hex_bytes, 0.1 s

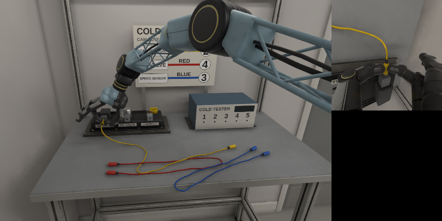R -276 423 858, -47 88 -5, -86 -47 -18, 4, tips 0 -16 157, 30 94 176, 0 11 160, -30 95 177. Camera 498, 0 39 92, 100 -1 0

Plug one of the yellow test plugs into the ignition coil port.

802801801800800800FFF800800800800800800800800800800800800
